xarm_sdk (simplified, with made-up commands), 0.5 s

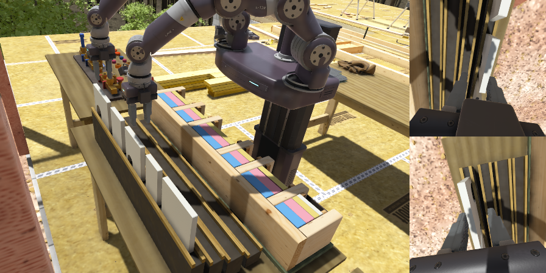R 510 -410 350, 0 0 -100, -100 1 0, 36. L 512 -40 349, 0 0 -100, 100 -1 0, 36. Base. Camera 827 727 841, -50 -67 -55, -83 54 10
right.set_servo_cartesian([510.1, -409.6, 349.6, 179.9, -0.2, -90.7])
right.set_gripper_position(326)
left.set_servo_cartesian([511.8, -39.8, 348.9, 179.8, -0.1, 89.6])
left.set_gripper_position(326)
base.move(0.0, 0.0, 0.0)

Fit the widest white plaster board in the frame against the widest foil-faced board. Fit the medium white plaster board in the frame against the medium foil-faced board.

right.set_servo_cartesian([525.7, -403.8, 350.6, 179.9, -0.4, -90.6])
left.set_servo_cartesian([525.3, -34.3, 350.3, 179.7, 0.0, 90.1])
